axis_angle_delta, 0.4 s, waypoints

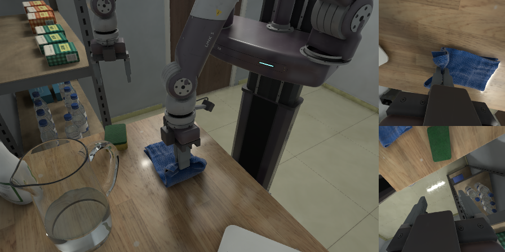R 410 -311 153, 0 0 -100, 83 -56 0, 80. L 467 41 68, 3 9 -100, -31 -95 -9, 7. Camera 795 336 532, -60 -51 -62, -66 75 3

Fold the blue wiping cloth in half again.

right position: 0.1 0.0 0.0
left position: -1.0 -3.1 1.7; rotation: 0.97 -0.23 0.10 4.6; gripper: 0.6
